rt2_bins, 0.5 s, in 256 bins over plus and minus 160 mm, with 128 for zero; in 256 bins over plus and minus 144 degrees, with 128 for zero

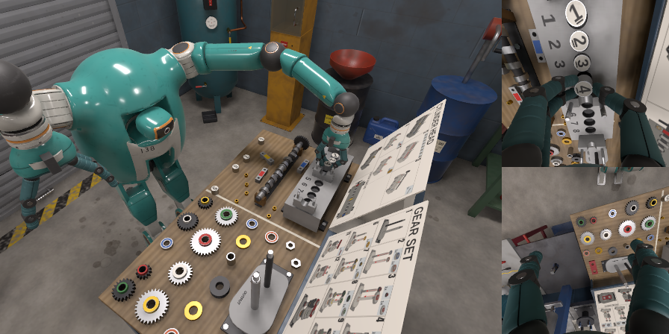R 418 -319 1205, 0 0 -100, 0 100 0, 126, tips 0 -75 146, 12 74 147, -12 74 147. L 610 374 950, -1 -2 -100, 100 5 -1, 19, tips 0 18 145, 12 -18 146, -12 -19 147. Base. Camera 901 -342 1629, -49 53 -70, 73 69 1

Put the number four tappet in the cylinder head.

0 128 128 128 128 128 128 0 128 128 128 128 128 128 128 128 128 128 127 120 128 129 128 246 128 128 128 128 128 128 128 128 128 128 128 128
